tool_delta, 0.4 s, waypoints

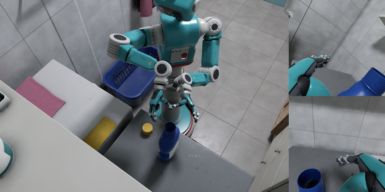R 23 791 405, 40 70 -59, -83 0 -56, 63, tips 10 -8 81, 15 70 82, 5 70 82, -6 27 44, -14 26 40. L 100 858 436, -58 3 -82, -82 0 58, 63, tips 10 24 69, 14 -89 70, 3 -88 71, -8 -88 68, -20 -82 55. Camera 1085, -5 85 52, 100 6 0

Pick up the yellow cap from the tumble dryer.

R434610434509488515500t500499500i500500500m500500500r500500500l500500500 L502501503500500500500i500500499m500500500l500499500
